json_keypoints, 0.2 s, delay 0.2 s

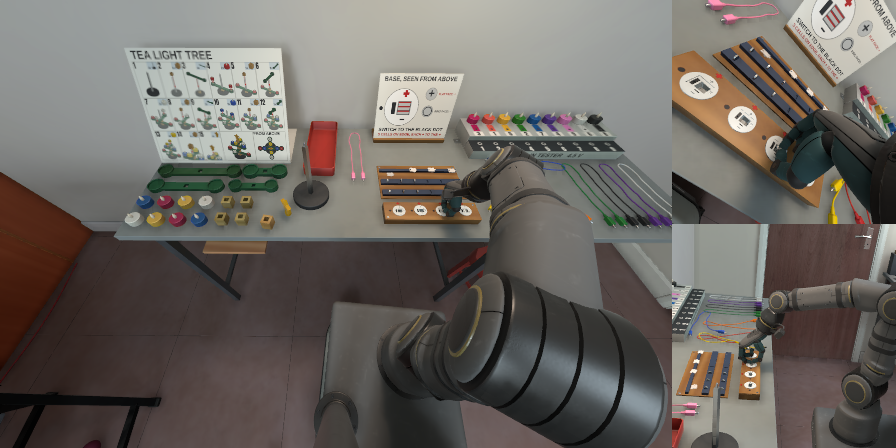R 385 -81 21, -18 0 -98, 98 0 -18, 0, tips 14 32 90, 16 44 92, 6 37 57. Base. Camera 10 165 478, 56 5 -83, 9 -100 0
{"arm": {"points": [406.5, -80.7, 138.7, 375.0, -80.9, 22.5, 394.7, -80.9, 18.9], "thumb": [14.5, 32.1, 89.9], "index": [15.9, 43.9, 91.7], "middle": [5.5, 36.9, 56.7]}, "base": [0.0, 0.0, 0.000]}

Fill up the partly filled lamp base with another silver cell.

{"arm": {"points": [397.3, -81.3, 137.8, 377.6, -81.4, 19.0, 397.5, -81.4, 17.4], "thumb": [14.8, 34.7, 89.0], "index": [16.0, 40.8, 89.6], "middle": [5.5, 37.0, 56.9]}, "base": [0.0, 0.1, 0.000]}
